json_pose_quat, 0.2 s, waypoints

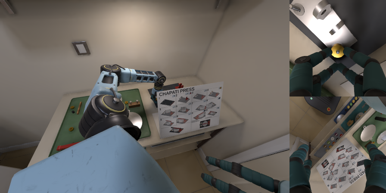R 264 -25 1157, 1 39 -92, -48 81 34, 112, tips 19 -66 131, 19 66 131, -19 66 131, -19 -66 131. L 438 476 854, 0 0 -100, 57 -82 0, 18, tips 20 17 130, 19 -17 130, -19 -4 130, -19 5 130. Base. Head 60 46. Camera 94 71 1438, 35 60 -72, 87 -50 0
{"right": {"position": [0.264, -0.025, 1.157], "rotation": [0.052, -0.241, 0.950, 0.192], "gripper": 0.112, "thumb": [0.019, -0.066, 0.131], "index": [0.019, 0.066, 0.131], "middle": [-0.019, 0.066, 0.131], "ring": [-0.019, -0.066, 0.131]}, "left": {"position": [0.438, 0.476, 0.854], "rotation": [0.002, 0.955, 0.297, 0.000], "gripper": 0.018, "thumb": [0.020, 0.017, 0.130], "index": [0.019, -0.017, 0.130], "middle": [-0.019, -0.004, 0.130], "ring": [-0.019, 0.005, 0.130]}, "base": [0.000, 0.000, 0.000], "head": [1.047, 0.798]}

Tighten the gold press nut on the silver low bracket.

{"left": {"position": [0.436, 0.479, 0.854], "rotation": [0.000, 0.972, 0.233, 0.003], "gripper": 0.003, "thumb": [0.018, -0.012, 0.115], "index": [0.019, 0.024, 0.103], "middle": [-0.019, 0.033, 0.097], "ring": [-0.019, -0.032, 0.098]}}
